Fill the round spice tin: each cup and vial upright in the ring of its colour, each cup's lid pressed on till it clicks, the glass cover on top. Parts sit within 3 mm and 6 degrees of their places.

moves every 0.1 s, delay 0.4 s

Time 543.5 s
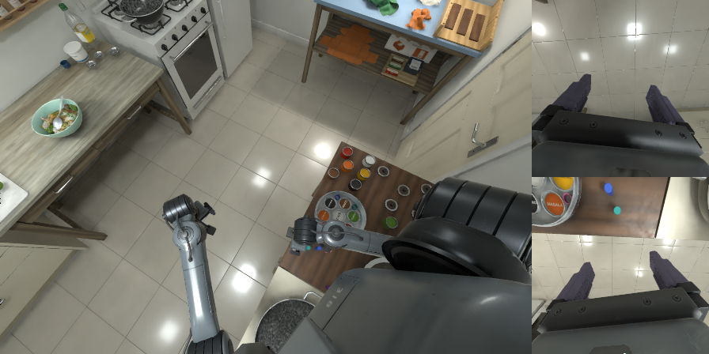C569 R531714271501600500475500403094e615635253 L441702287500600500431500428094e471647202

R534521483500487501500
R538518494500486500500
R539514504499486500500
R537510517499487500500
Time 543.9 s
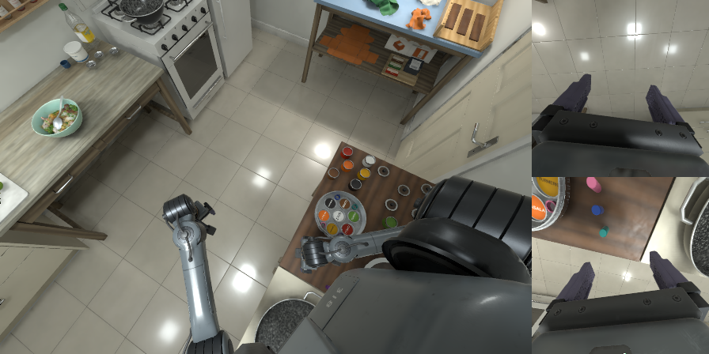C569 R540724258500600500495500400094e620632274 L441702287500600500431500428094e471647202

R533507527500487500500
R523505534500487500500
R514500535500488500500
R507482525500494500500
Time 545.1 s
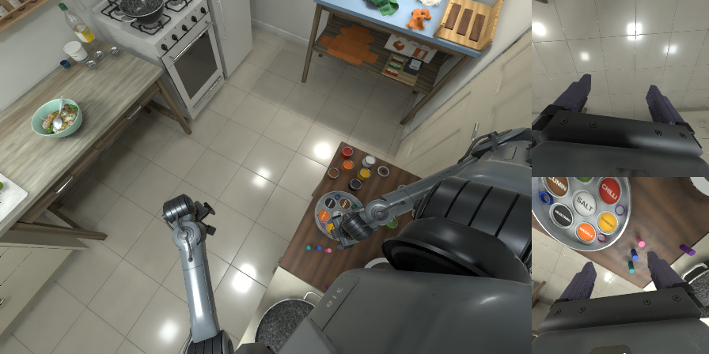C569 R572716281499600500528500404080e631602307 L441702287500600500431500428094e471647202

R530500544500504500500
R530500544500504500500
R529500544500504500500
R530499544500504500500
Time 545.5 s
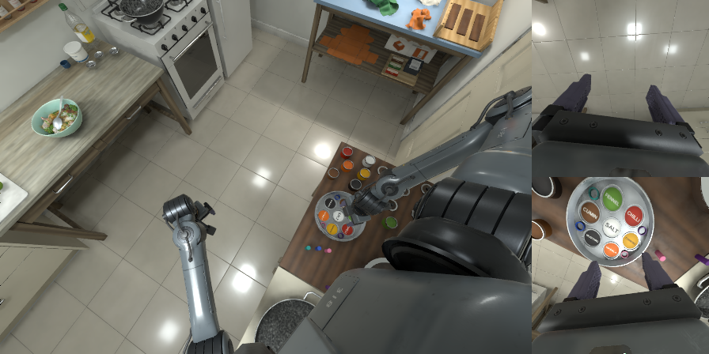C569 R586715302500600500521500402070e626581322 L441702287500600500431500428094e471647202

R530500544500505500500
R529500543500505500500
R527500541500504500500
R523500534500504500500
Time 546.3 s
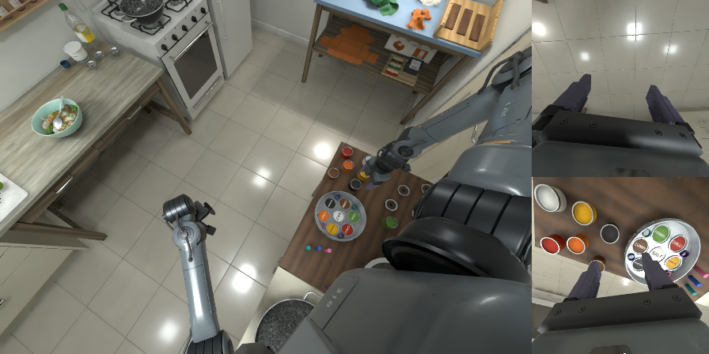C569 R611715339499600500508500400070e620570329 L441702287500600500431500428094e471647202

hold
hold
hold
R500504500e500504500 L500504500e500504500
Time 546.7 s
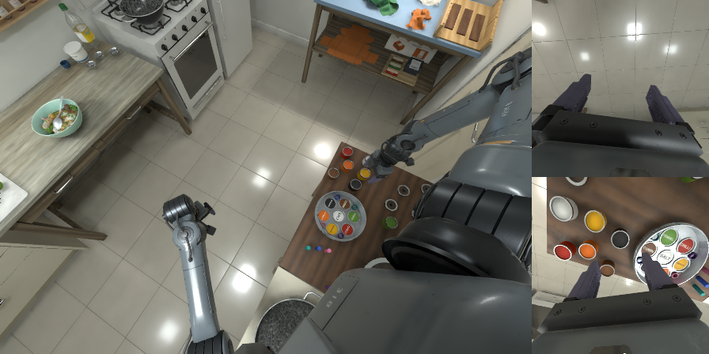C569 R613715342499600500506500400070e620571329 L441702287500600500431500428094e471647202

R500511500e500510500 L500511500e500511500
R500518499e499517501 L500518500e500518500
R500523499e501523499 L500523500e500521500
R500527500e504528496 L500527500e501521500
R500524501e503525497 L501524500e501520500
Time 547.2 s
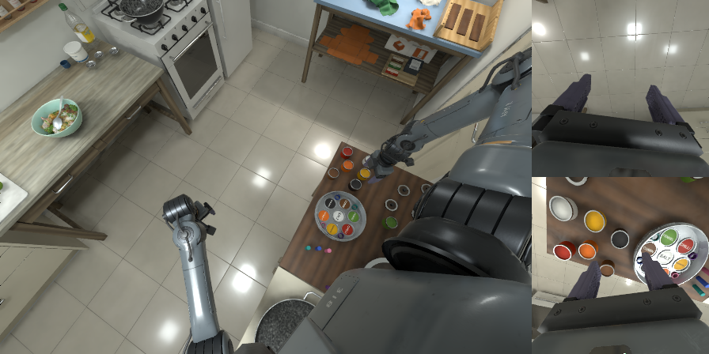C569 R613715342499600500506500400070e621571329 L441702287500600500431500428094e471648202

R500520500e501520499 L500520499e500520500
R499518501e499518501 L500519500e500520500
R500520500e500520500 L500520500e500520500
R501520499e499519501 L500519500e500520500
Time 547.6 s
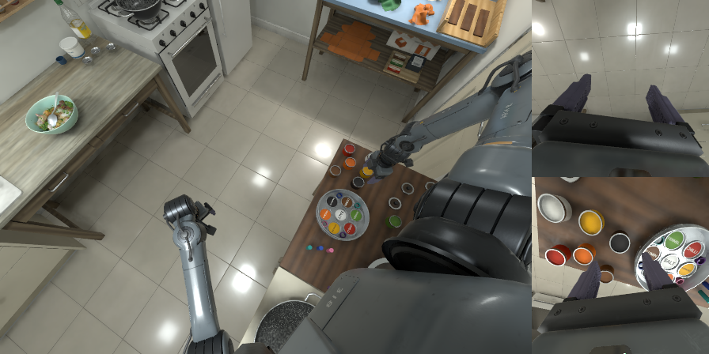C569 R608714337499600500505500400070e617570323 L436701284500600500430500428094e465645198

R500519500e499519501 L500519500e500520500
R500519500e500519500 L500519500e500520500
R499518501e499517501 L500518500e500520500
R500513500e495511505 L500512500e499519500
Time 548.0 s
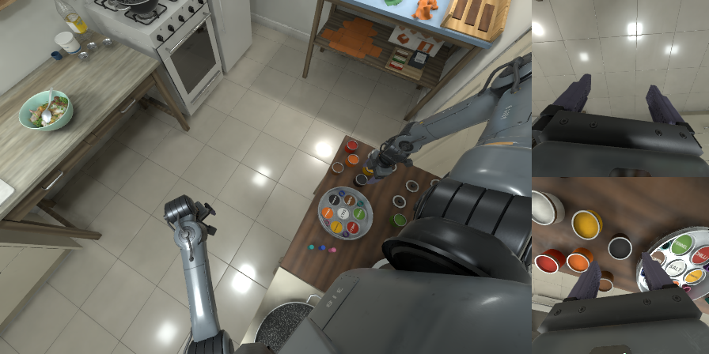C567 R610716337499600500504500400070e618573323 L437703285500600500430500429094e465648200

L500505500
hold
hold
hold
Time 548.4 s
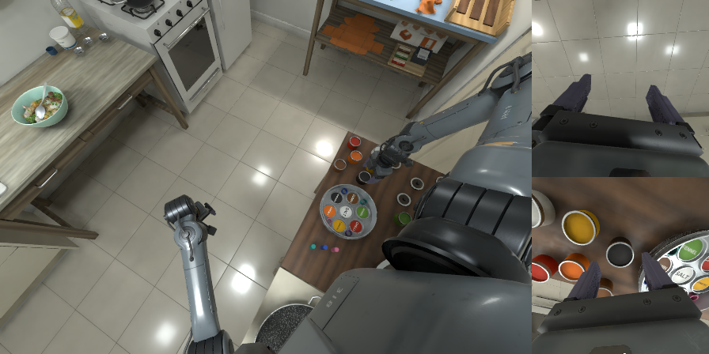C568 R612716333499600500505500400070e619573320 L439703278500600500431500428094e469649193

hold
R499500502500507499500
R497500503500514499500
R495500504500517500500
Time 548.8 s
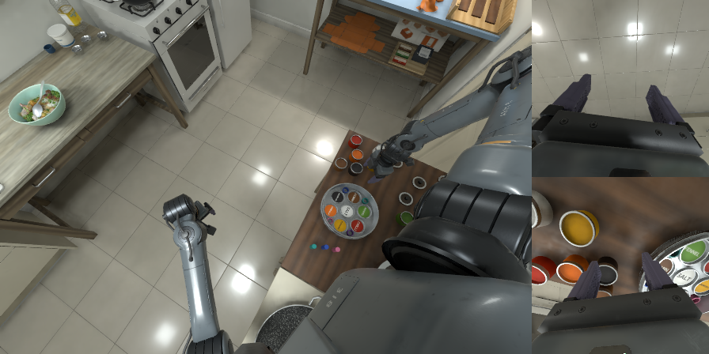C568 R612708341499600500504500400070e619564329 L439695288500600500430500429094e468641203

R495500504500517500500
R495500505500516500500
R494500506500516500500
R493500507500516500500
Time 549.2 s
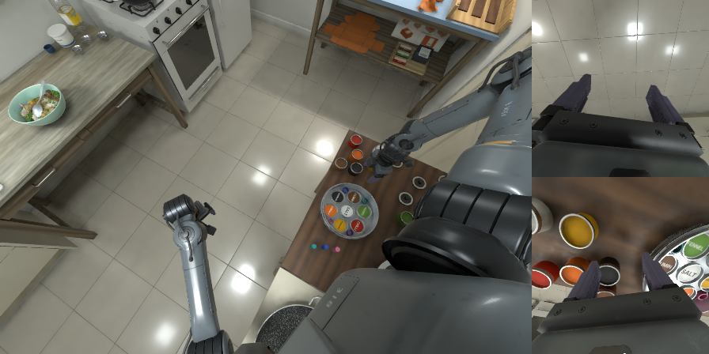C568 R611708342500600500491500400070e619565328 L439696289500600500430500429094e468641203

R493500507500516500500
R493500507500516500500
R494500507500516500500
R494500507500516500500
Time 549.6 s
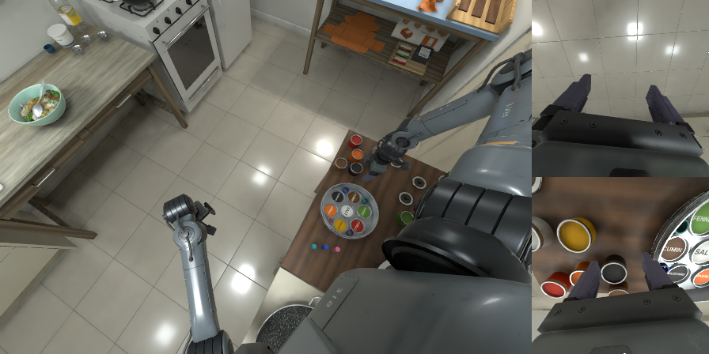C568 R609708344500600500469500405070e619566328 L439696288500600500430500429094e468641203

R494500506500516500500
R495500505500516500500
R495501504500516500500
R496501504500516499500
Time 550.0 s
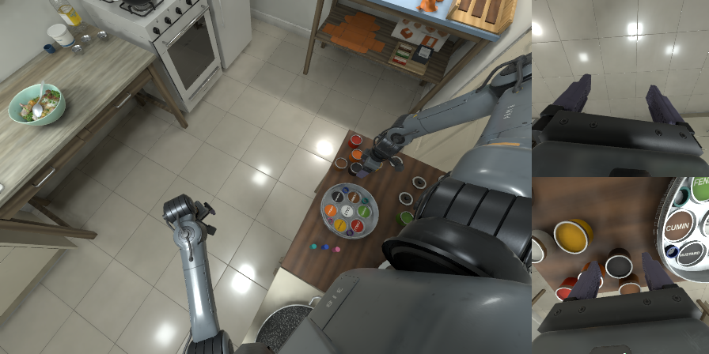C568 R606708348500600500444500417070e620568327 L439696289500600500430500429094e468641203

R496501504500515500500
R498500502500510500500
R500500500
hold
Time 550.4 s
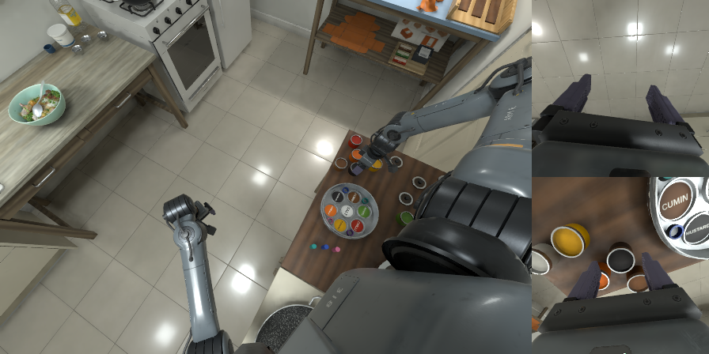C568 R603709350500600500425500434070e621570326 L439696289500600500430500429094e468641203

hold
R500511501
R500521501
R500521499
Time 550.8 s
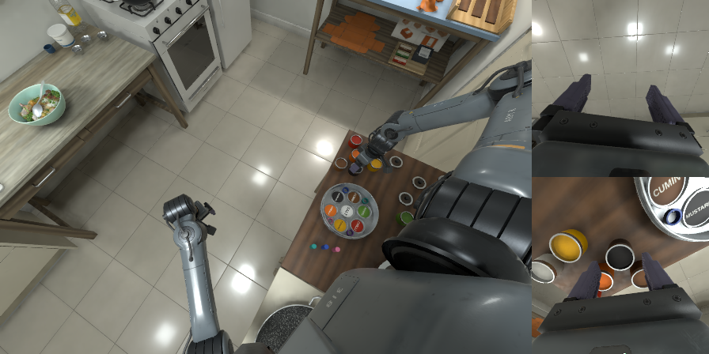C568 R603709351500600500418500443070e621570326 L439696288500600500430500429094e468641203

R500515500500500500477
R500508501
R500504500
hold
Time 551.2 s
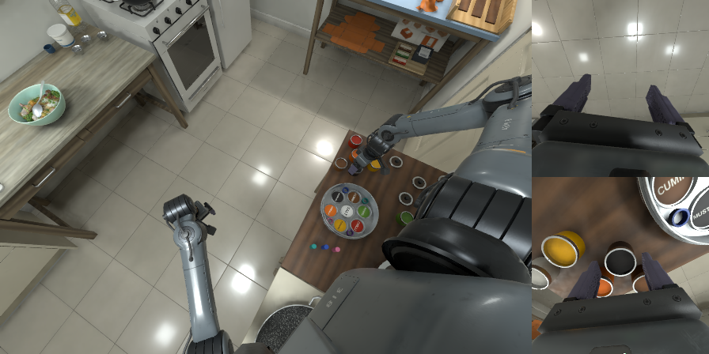C568 R603715351500600500418500443070e623579322 L439696288500600500430500429094e468641203

hold
hold
hold
hold
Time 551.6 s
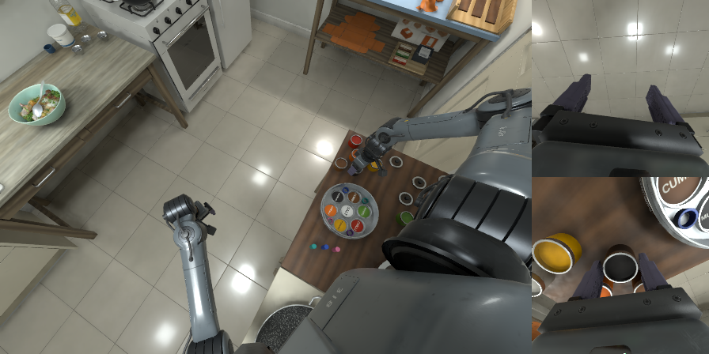C568 R603718351500600500418500443053e623583320 L439696288500600500430500429094e468641203

R500486500
R498473497
R490467486 L500500501
R479470472
R472481461
R470491456
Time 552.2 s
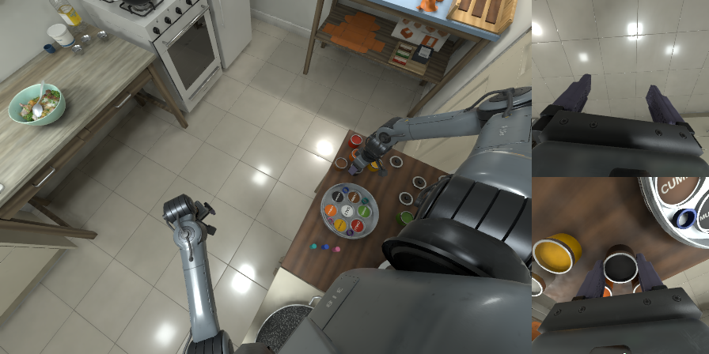C568 R602714351500600500418500443053e622575324 L439696288500600500430500429094e468641203

R470498455
R471500458
R475502466
R481503475
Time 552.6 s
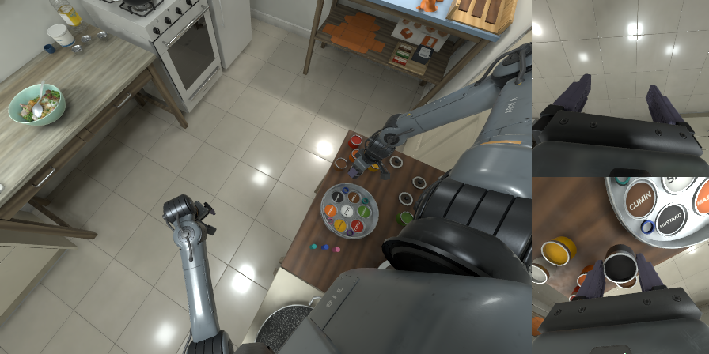C568 R594703340501600500418500443053e617563330 L439696289500600500430500429094e468641203

R490503487
R497501496
hold
hold
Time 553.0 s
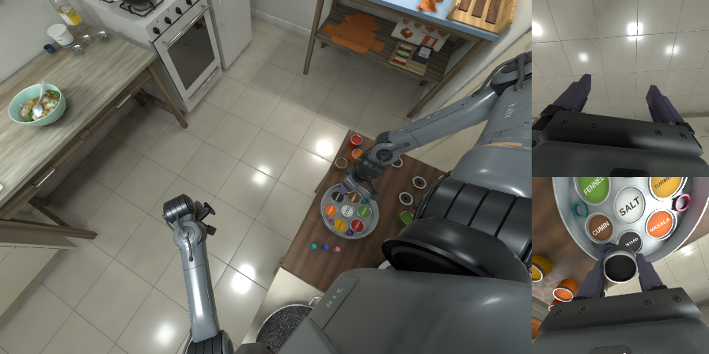C568 R582703322500600500418500443053e620568327 L439696288500600500430500429094e468641203

R500509500
R501518501
R500519500
R500516500
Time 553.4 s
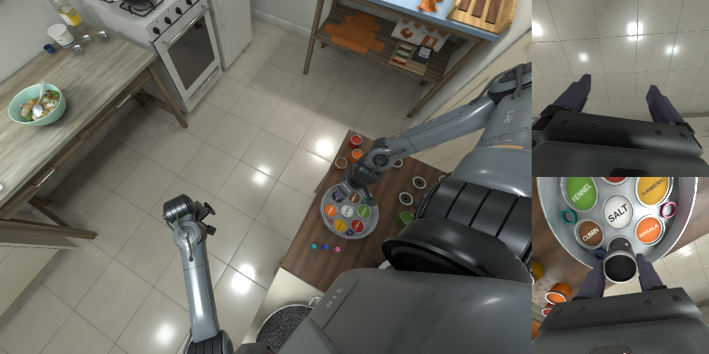C568 R579704319500600500418500443053e621571325 L439696289500600500430500429094e468641203

R500512500
R500510500
R500508501
R500508501
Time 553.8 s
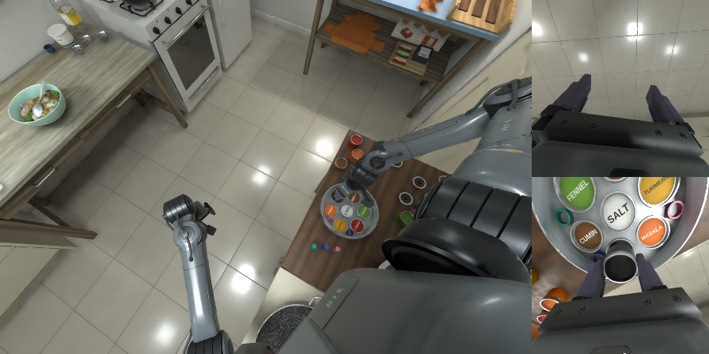C568 R579710319500600500418500443053e624578321 L439696288500600500430500429094e468641203

R500507500
R500505500
hold
hold
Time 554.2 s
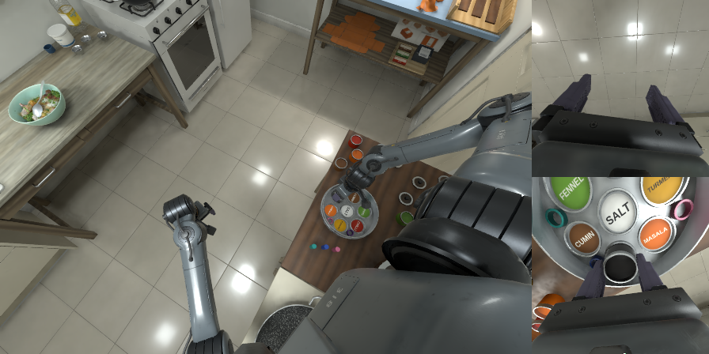C568 R579715319500600500418500443053e625585318 L439696288500600500430500429094e468641203

hold
R500501500500500500510
R500501500500500500508
hold
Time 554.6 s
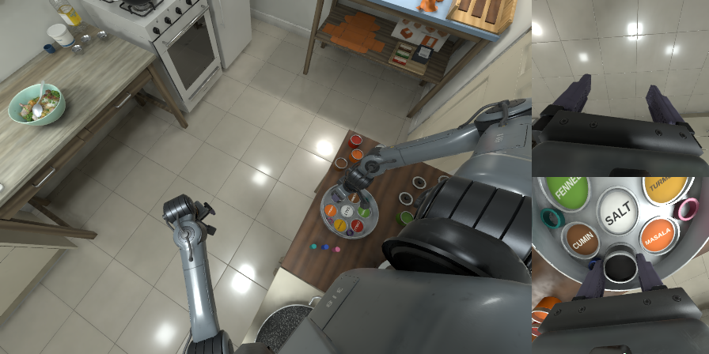C568 R579717319500600500418500443053e625586317 L439696288500600500430500429094e468641203

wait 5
R500492500
R500480500
R503471506500499500500
R509467516500498500500
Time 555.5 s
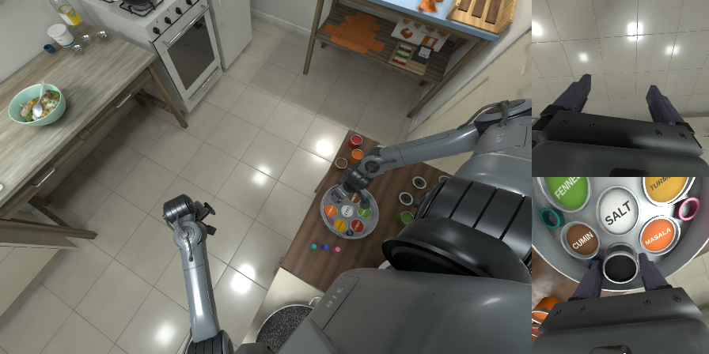C568 R579717319500600500418500443061e625586317 L439696288500600500430500429094e468641203

R515473528500497500509
R521487539500496500500
R524497545500497500500
R526500547500497500500
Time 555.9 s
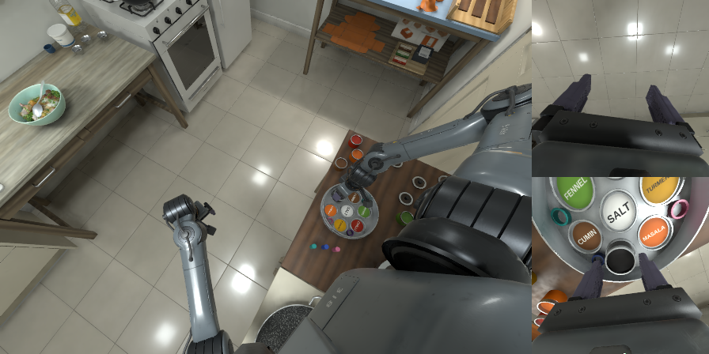C568 R580710320500600500418500442061e624577322 L439696288500600500430500429094e468641203

R526500548500497500500
R526500547500497500500
R525501546500496500500
R524503546500496500500
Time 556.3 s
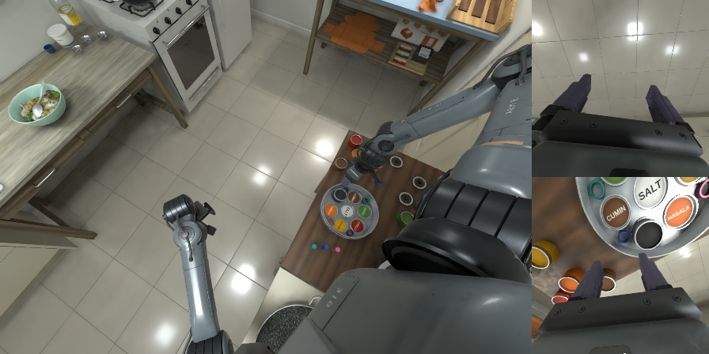C568 R590702338500600500421500438064e618563330 L439696288500600500430500429094e468641203

R520509537501497500500
R513517522501497500500
R506517509
R501509503
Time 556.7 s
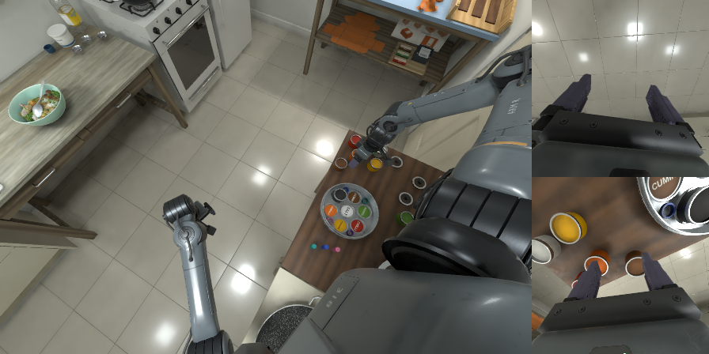C568 R602703359500600500425500434070e620569327 L439696288500600500430500429094e468641203

R500502502
hold
hold
hold
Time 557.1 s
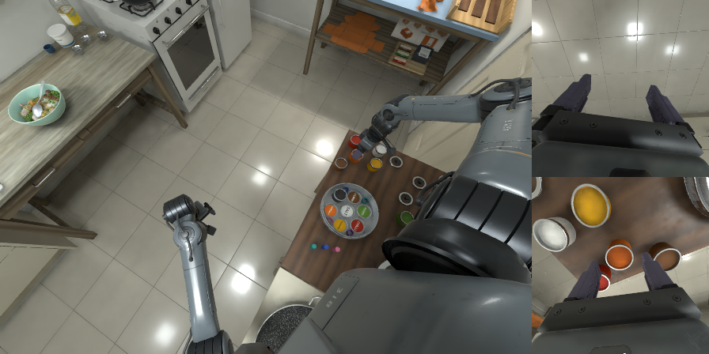C568 R606708367499600500427500431070e622580323 L439696288500600500430500429094e468641203

R500510500
R500520500
R499521499
R500515500500500500477
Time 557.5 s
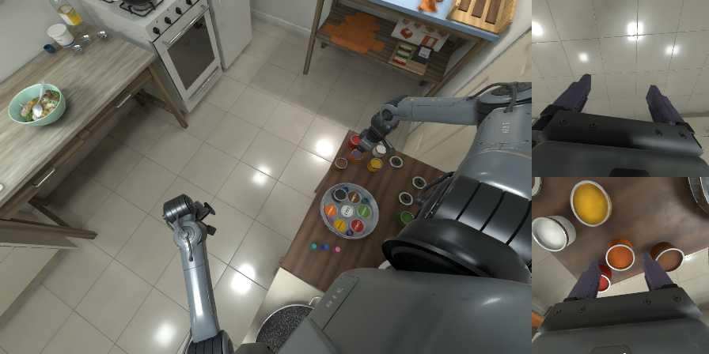C568 R606709368500600500427500431070e622581323 L439696288500600500430500429094e468641203

R500509501
hold
R500501500
hold
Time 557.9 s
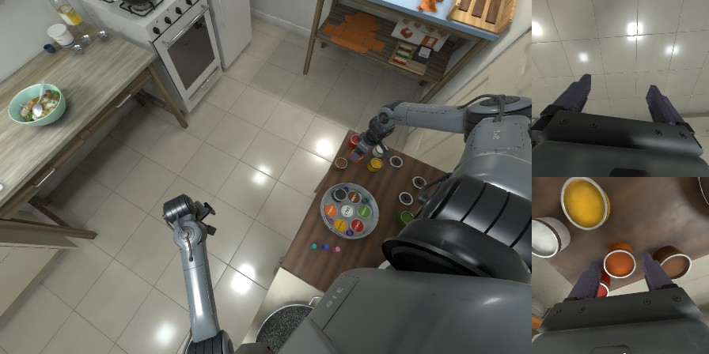C568 R606715368500600500427500431070e620589321 L439696288500600500430500429094e468641203

hold
hold
hold
hold
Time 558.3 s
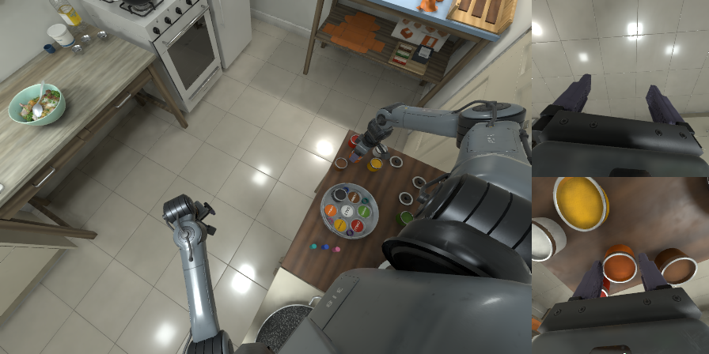C568 R606718368500600500427500431053e619592320 L439696288500600500430500429094e468641203

R500487500
R499473497
R494465488
R485467475500499500500
R477478461499497500500
R473490453499495500500
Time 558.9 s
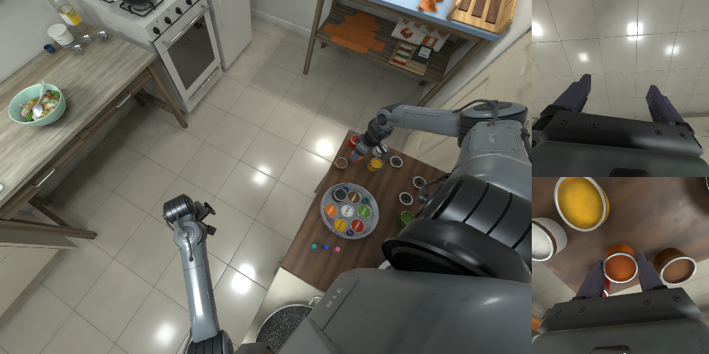C568 R606716368500600500427500431053e620589321 L439696288500600500430500429094e468641203

R473496451499495501500
R474499452499495501500
R474500453500495500500
R473500453500494500500
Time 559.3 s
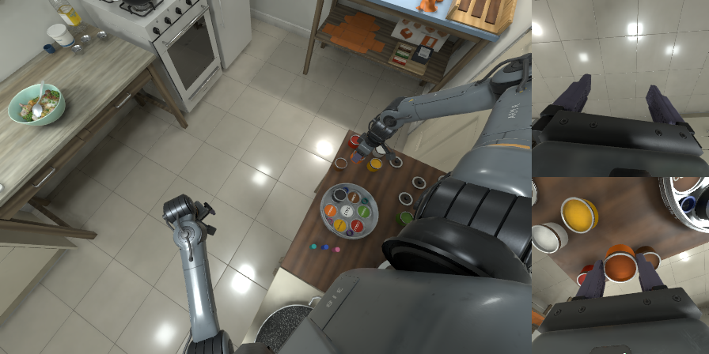C568 R600702358501600501429501430053e619566328 L439696289500600500430500429094e468641203

R473500453499494500500
R474500453499495500500
R474501454500495500500
R475502457500495500500
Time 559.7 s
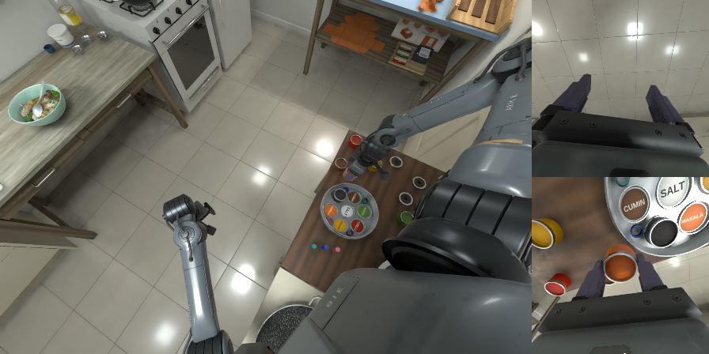C568 R588701337500600500434500425053e617562330 L439696288500600500430500429094e468641203

R480504464500494500500
R486506474500495500500
R493504487500497500500e505517488
R497501496e503507494
